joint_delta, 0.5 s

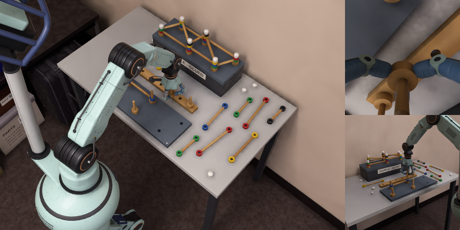R joints -8 43 88 -2 41 -5, 544 81 61, 1 0 -100, 97 24 1, 28, tips 0 -22 132, 19 11 132, -19 11 132. Torso joints 288. Base. Camera -245 -716 1576, 39 39 -83, 70 -71 -1

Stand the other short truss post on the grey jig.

R595437639520423150485t500518488i475486479m525486479
